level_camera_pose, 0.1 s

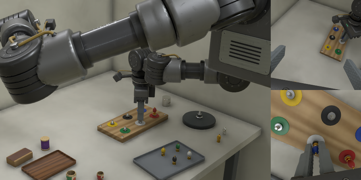R 40 722 1373, 0 100 0, 4 0 100, 11. L -190 492 1213, 28 61 74, 90 11 -43, 110. Base. Camera 771, 1 42 91, 100 -3 0
R510681593500600500504500600011 L452623553528561574590511457110 B500500500

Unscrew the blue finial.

R510680593500600500456500590000 L453623553
